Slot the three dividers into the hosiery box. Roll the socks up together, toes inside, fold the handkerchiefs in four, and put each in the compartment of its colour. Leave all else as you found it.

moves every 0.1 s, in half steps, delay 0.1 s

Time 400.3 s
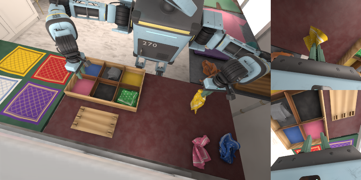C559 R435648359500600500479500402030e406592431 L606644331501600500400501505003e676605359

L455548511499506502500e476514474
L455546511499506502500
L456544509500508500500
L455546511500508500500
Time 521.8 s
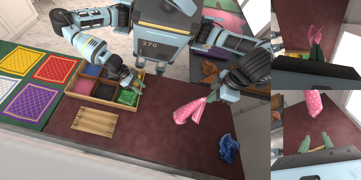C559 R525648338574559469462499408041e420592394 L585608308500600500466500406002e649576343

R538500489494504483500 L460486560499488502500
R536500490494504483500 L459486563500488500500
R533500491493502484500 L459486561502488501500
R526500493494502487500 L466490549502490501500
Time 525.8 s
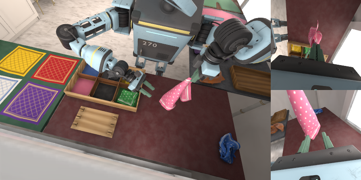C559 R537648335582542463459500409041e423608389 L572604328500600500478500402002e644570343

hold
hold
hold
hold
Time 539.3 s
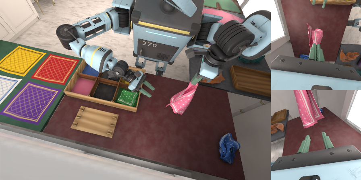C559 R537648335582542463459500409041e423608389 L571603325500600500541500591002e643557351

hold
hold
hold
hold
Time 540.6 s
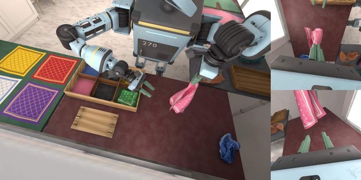C559 R537648335582542463459500409041e423608389 L571603325500600500541500591002e643557351

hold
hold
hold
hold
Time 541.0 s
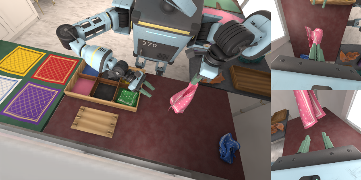C559 R537648335582542463459500409041e423608389 L571603325500600500541500591002e643557351

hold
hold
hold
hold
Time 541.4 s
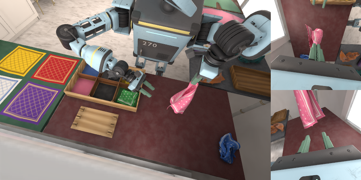C559 R537648335582542463459500409041e423608389 L571603325500600500541500591002e643557351

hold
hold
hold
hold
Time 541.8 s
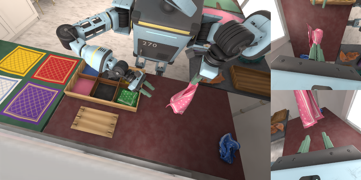C559 R537648335582542463459500409041e423608389 L571603325500600500541500591002e643557351

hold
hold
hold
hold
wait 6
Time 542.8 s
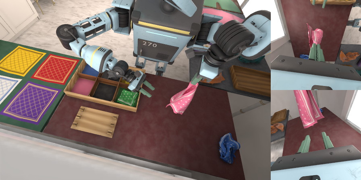C559 R537648335582542463459500409041e423608389 L571603325500600500541500591002e643557351

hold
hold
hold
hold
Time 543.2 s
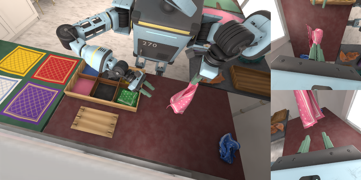C559 R537648335582542463459500409041e423608389 L571603325500600500541500591002e643557351

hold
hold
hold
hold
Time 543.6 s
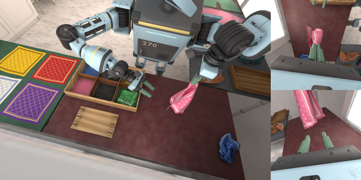C559 R537648335582542463459500409041e423608389 L571603325500600500541500591002e643557351

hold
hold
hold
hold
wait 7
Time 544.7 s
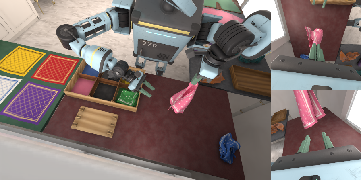C559 R537648335582542463459500409041e423608389 L571603325500600500541500591002e643557351

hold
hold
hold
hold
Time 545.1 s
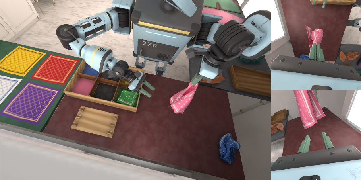C559 R537648335582542463459500409041e423608389 L571603325500600500541500591002e643557351

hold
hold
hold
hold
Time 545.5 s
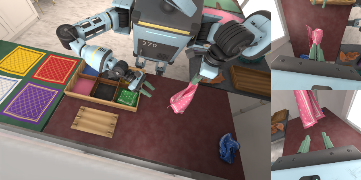C559 R537648335582542463459500409041e423608389 L571603325500600500541500591002e643557351

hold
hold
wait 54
L500500500500502500500
L500500500500504500500
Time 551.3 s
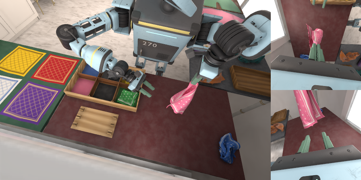C559 R537648335582542463459500409041e423608389 L571603325500600500542500591002e643557351

L500500500500508500500
L500500500500510500500
L502500501500514500500
L502500501500518500500
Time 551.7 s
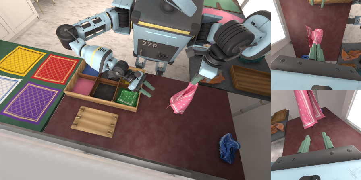C559 R537648335582542463459500409041e423608389 L571603325500600500547500588002e643557351

L499500502500522500500
L499498502500526500500e500500500
L500498500500530500500
L500498500500532500500
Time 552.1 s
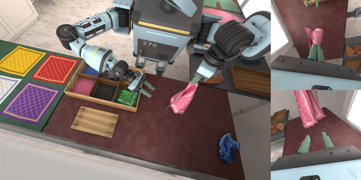C559 R537648335582542463459500409041e423608389 L571603325500600500563500578002e643558350

L499500502500534500500
L499500502500536500500
L501500503500538500500
L502500501500538500500
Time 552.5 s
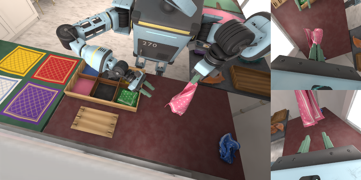C559 R537648335582542463459500409041e423608389 L571603325500600500581500559002e644560349

L500500500500536500500e501502498
L499498502500532500500
L499498502498530499500
L500500500500528500500
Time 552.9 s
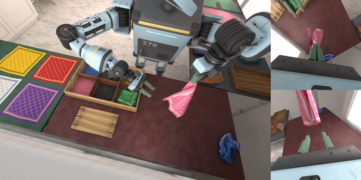C559 R537648335582542463459500409041e423608389 L571602326500600500594500535002e644561348

L500500500500524500500
L500500500500520500500
L499500502500516500500
L500498500500512500500
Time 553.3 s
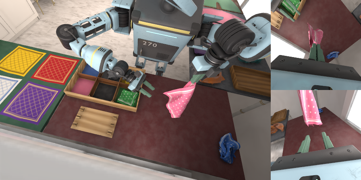C559 R537648335582543463459500409041e423608389 L571603326500600500598500519002e644562347

L500500500500508500500
L500500500500504500500
L500500500500502500500
hold
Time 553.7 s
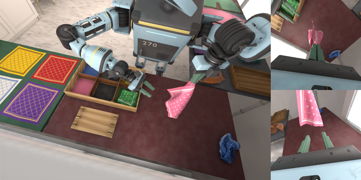C559 R537648335582542463459500409041e423608389 L571602326500600500599500513002e644563347

hold
hold
hold
hold
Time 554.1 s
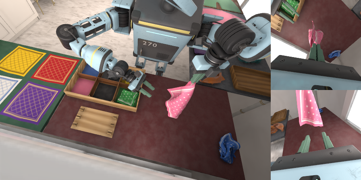C559 R537648335582542463459500409041e423608389 L571602326500600500599500513002e644563347

hold
hold
hold
hold
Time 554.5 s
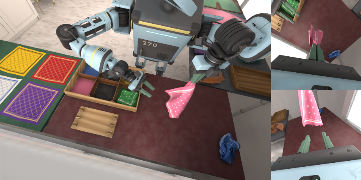C559 R537648335582542463459500409041e423608389 L571602326500600500599500513002e644563347

hold
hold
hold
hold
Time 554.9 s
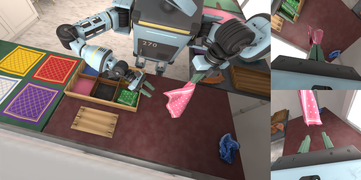C559 R537648335582542463459500409041e423608389 L571602326500600500599500513002e644563347

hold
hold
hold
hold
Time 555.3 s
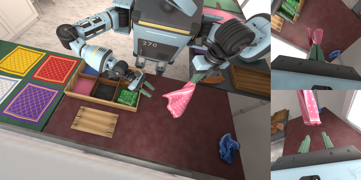C559 R537648335582542463459500409041e423608389 L571602326500600500599500513002e644563347

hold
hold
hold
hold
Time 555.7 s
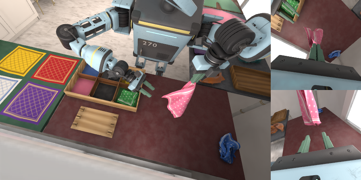C559 R537648335582542463459500409041e423608389 L571602326500600500599500513002e644563347

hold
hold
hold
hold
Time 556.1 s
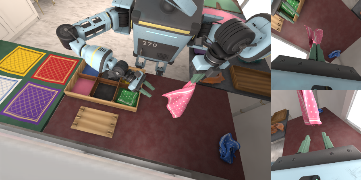C559 R537648335582542463459500409041e423608389 L571602326500600500599500513002e644563347

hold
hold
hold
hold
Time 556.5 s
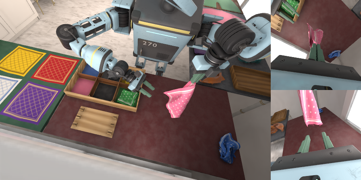C559 R537648335582542463459500409041e423608389 L571602326500600500599500513002e644563347

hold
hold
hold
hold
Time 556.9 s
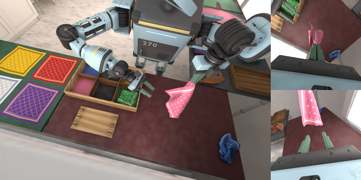C559 R537648335582542463459500409041e423608389 L571602326500600500599500513002e644563347

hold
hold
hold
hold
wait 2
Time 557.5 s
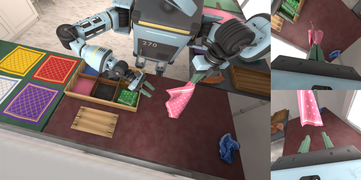C559 R537648335582542463459500409041e423608389 L571602326500600500599500513002e644563347

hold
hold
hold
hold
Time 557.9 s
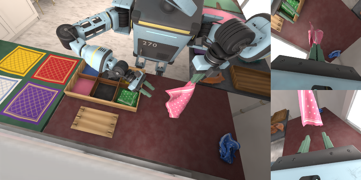C559 R537648335582542463459500409041e423608389 L571602326500600500599500513002e644563347

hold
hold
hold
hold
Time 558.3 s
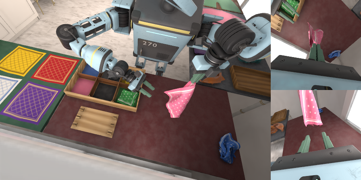C559 R537648335582542463459500409041e423608389 L571602326500600500599500513002e644563347

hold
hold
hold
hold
